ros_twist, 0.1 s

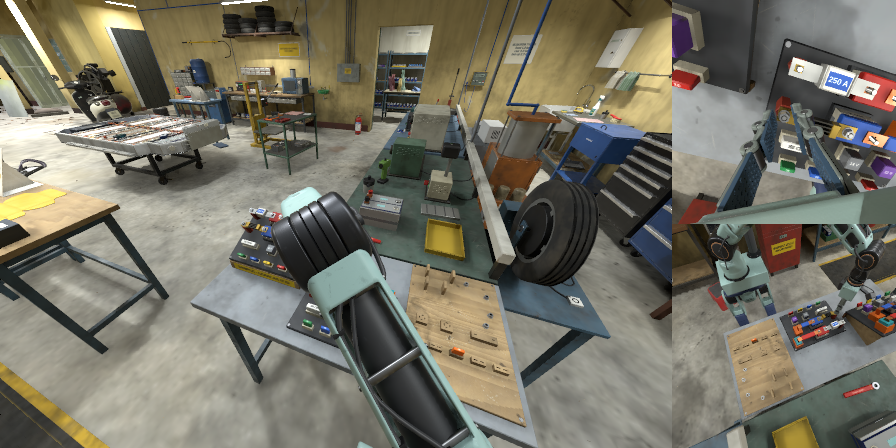R 442 437 93, 0 0 -100, 54 -84 0, 23. Base. Camera 1 167 691, 75 30 -59, 37 -93 0

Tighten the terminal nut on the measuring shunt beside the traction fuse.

twist: {linear: {x: -0.011, y: 0.004, z: -0.002}, angular: {x: -0.04, y: -0.07, z: 2.05}}
gripper: {position: 0.023}
cmd_vel: {linear: {x: 0.000, y: 0.000}, angular: {z: 0.00}}
